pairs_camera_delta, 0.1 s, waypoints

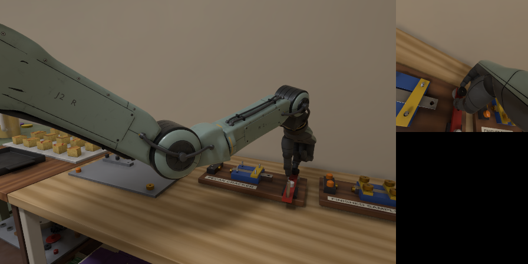R 303 117 765, 0 97 25, 66 -19 72, 21, tips 20 30 149, 20 88 150, 8 52 89, -13 49 80. Base. Camera 362, 0 -97 -24

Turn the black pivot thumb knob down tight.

position x=+17 y=+3 z=-10 rotation rx=-0.6 ry=+0.1 rz=+0.3 grip=-4 thumb thumb_x=+1 thumb_y=+1 thumb_z=+0 index index_x=-1 index_y=-6 index_z=-1 middle middle_x=+0 middle_y=+1 middle_z=-1 ring ring_x=+0 ring_y=+0 ring_z=+0 | base forward=+0 left=+0 turn_left=-0.1
